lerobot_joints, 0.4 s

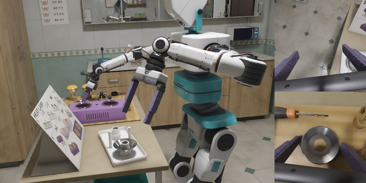R joints 66 56 -80 64 -112 50 29, 634 -497 29, 46 -12 -88, -25 -97 0, 122. L joints 95 77 -79 118 -108 89 59, 490 403 269, 47 17 -87, 34 -94 0, 128. Torso joints 383. Base. Camera 697 1232 625, -24 -92 -30, -96 26 -4
{"right_j1.pos": 66.0, "right_j2.pos": 55.8, "right_j3.pos": -79.6, "right_j4.pos": 63.9, "right_j5.pos": -111.6, "right_j6.pos": 49.9, "right_j7.pos": 28.6, "right_grip.pos": 95, "left_j1.pos": 95.3, "left_j2.pos": 76.7, "left_j3.pos": -79.2, "left_j4.pos": 117.6, "left_j5.pos": -107.6, "left_j6.pos": 88.7, "left_j7.pos": 59.1, "left_grip.pos": 100, "t1.pos": 383.4, "forward.pos": 0.0, "left.pos": 0.0, "turn_left.pos": 0.0}

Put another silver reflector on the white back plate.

{"right_j1.pos": 66.5, "right_j2.pos": 56.2, "right_j3.pos": -79.5, "right_j4.pos": 64.6, "right_j5.pos": -111.6, "right_j6.pos": 50.6, "right_j7.pos": 28.7, "right_grip.pos": 80, "left_j1.pos": 95.3, "left_j2.pos": 76.7, "left_j3.pos": -79.2, "left_j4.pos": 117.6, "left_j5.pos": -107.6, "left_j6.pos": 88.7, "left_j7.pos": 59.1, "left_grip.pos": 100, "t1.pos": 383.5, "forward.pos": 0.0, "left.pos": 0.0, "turn_left.pos": 0.0}
